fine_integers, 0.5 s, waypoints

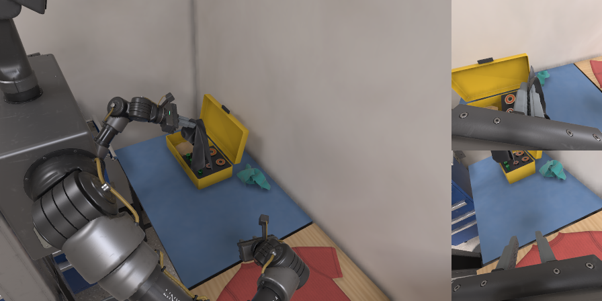R 484 -211 187, 18 70 -69, 97 -25 0, 33. L 531 266 324, 86 -19 -48, -35 -90 -28, 2. Base. Camera 88 -672 1072, 41 64 -65, 85 -52 3
48388,-21072,18719,-19914,-15406,-8513,3326,53114,26554,32415,-25610,7015,-15756,238,0,0,0

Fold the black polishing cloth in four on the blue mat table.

48366,-21680,18669,-19812,-15508,-8461,3326,52509,24174,32131,-26852,6612,-15830,508,-1,1,1
